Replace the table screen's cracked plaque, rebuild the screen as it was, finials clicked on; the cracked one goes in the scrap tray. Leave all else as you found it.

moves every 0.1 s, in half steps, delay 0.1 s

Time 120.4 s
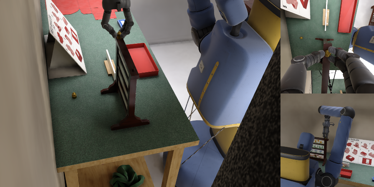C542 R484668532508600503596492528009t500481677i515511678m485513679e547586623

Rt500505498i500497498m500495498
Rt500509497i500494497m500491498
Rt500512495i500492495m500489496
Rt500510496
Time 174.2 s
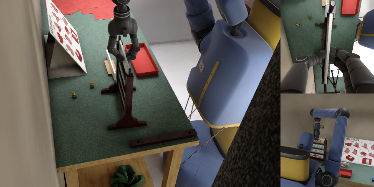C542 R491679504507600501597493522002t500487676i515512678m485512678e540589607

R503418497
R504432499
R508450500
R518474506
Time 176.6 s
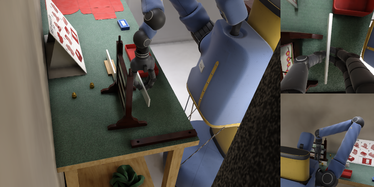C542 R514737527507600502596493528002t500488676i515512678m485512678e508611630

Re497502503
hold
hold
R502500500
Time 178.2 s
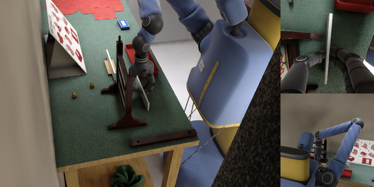C542 R513743526508600502596492527001t500487676i515512678m485511677e504614629

R502502498
R502496500
hold
hold
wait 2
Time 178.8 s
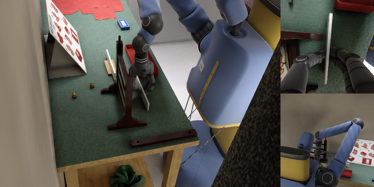C542 R513743526508600502596492527001t500487676i515512678m485511677e504614629

hold
R502500498t500513495i500490496m500490496
Rt500499500i500499500m500499500
Rt500498500i500501500m500501500
Rt500497500i500502500m500502500
R504490499t500497500i500504500m500504500
R504476499t500493500i500508500m500508500
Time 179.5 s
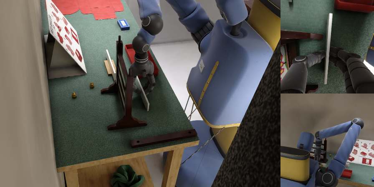C542 R513743526508600502596492527006t500485676i515513678m485513678e504614629

R502452500t500487500i500513500m500513500
R503432497t500489500
R509416494e541466517
R512406489e550460511
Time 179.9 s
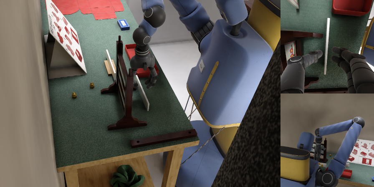C542 R514731526508600502596492527030t500472677i515525678m485525678e508611632

R512398483500502502500e552460504
R507396478500504502500i500501500m500501500e553460498
R498394472e555460487
R486396466500502502500e554462477
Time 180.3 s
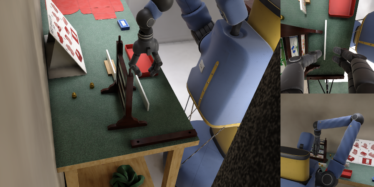C542 R515709522507600501596493526033t500471677i515527678m485527678e520601633

R472404459500504502500e551464464
R461412454500504502500e548468450
R446426453e541474439
R436442453500502502500e534482435
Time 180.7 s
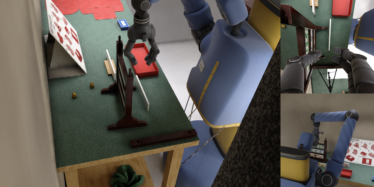C542 R508688513506600501597494523034t500471677i515528678m485528678e531593626

R437464457
R442484464501502504500
R457502475
R476512485
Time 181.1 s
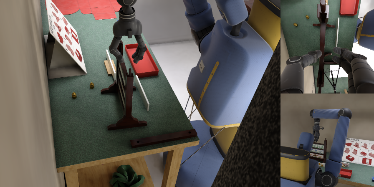C542 R495681505505600501597495522034t500471677i515528678m485528678e537591612

R488516494
R499516496
hold
hold
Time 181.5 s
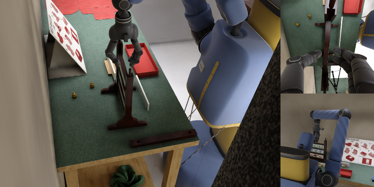C542 R491685504505600501597495522034t500471677i515528678m485528678e534592610

R502498500
hold
hold
hold
R502508498t500505500i500495500m500495500
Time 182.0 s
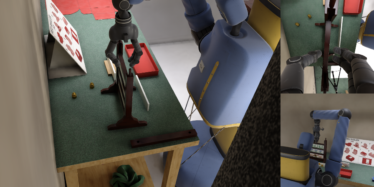C542 R491685504504600501597496522034t500471677i515528678m485528678e534592610

R502516498
R502526500t500505500i500495500
R502530500t500505500i500495500m500495500
R502524500t500505500i500495500m500495500
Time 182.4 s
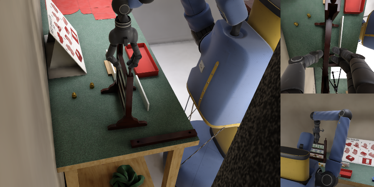C542 R491690504504600501597496522024t500476676i515523678m485523678e531594610

R502516498t500505500i500495500
R503506497t500505500i500495500m500495500
Rt500500501i500495500m500495500
Rt500501500i500499500m500499500
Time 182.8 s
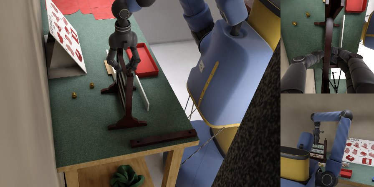C542 R491693504504600501597495522015t500481677i515518678m485518678e528596611

Rt500511495i500492497m500493497
Rt500522490i500486494m500487494
Rt500527486i500480491m500481491
hold
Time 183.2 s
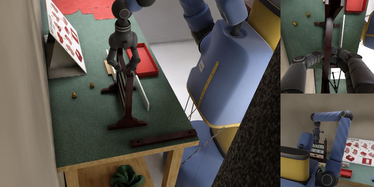C542 R491693504504600501597496522013t500482676i515517678m485517678e528596611

Ri500480491m500481492
R502496500t500525488
R502488500
R504474499
R503452497e531482493
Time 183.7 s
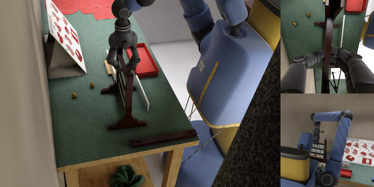C542 R491692504504600501597495522011t500483676i515517678m485517677e528595611

R503432497e546474487
R503418497e557470481
R502414498e562472475
R503424497e559476472
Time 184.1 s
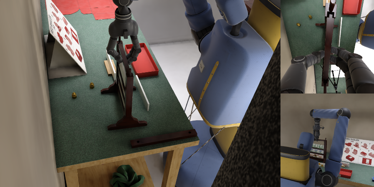C542 R491679504504600501597496522011t500483676i515517678m485517677e538590609

R505438497e551482474
R510454491500500500500e539488475
R520468481
R539488464
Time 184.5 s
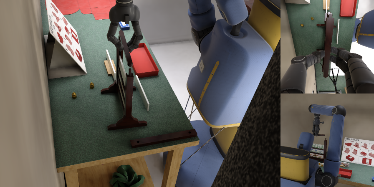C542 R492666503504600501597496522011t500483676i515517678m485517677e550585604

R558504450498500500500
R569522441
R572536438498498498500
R572550438496498499500
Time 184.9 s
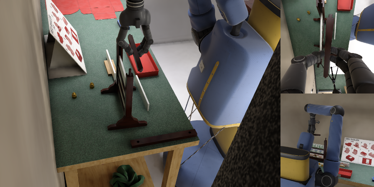C542 R503666493504600500597496522011t500483676i515517678m485517677e549586600

R569560443496498499500
R564568448495498497500
R558576450495498497500
R552582457493498497500e432542483
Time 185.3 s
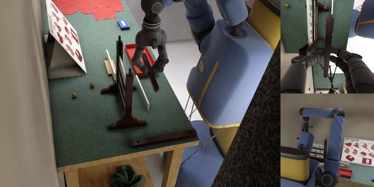C542 R518679480505600498597496524011t500483676i515517678m485517677e537592596

R547588463
R540592470495498497500
R533598476495496497500
R525602482494498499500
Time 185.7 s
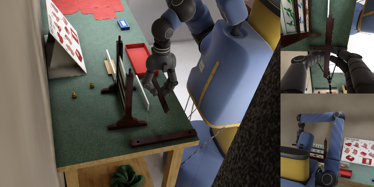C542 R527696472505600495597496525011t500483676i515517678m485517677e524601591

R518604490494498499500e439552483
R510602498e444550488
R503596503496498499500e449550491
R497584507e454544496
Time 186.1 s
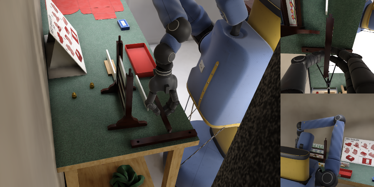C542 R531722469506599492596496527011t500483676i515517678m485517677e511612586

R494568510498500498500e461536499
R495550507
R495536507
R499524504
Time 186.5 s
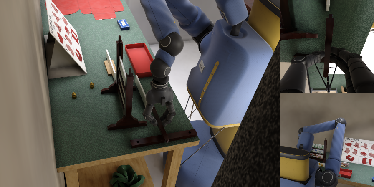C542 R530738471508599490596495527011t500483676i515517678m485517677e503620585

R502516500
R502508498
hold
hold
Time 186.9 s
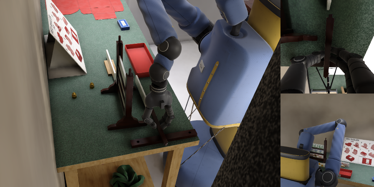C542 R530742471508599490596495527011t500483676i515517678m485517677e501622585

hold
R502486500
R502478500498498500500
R503478495496498499500
R505484495493500497500
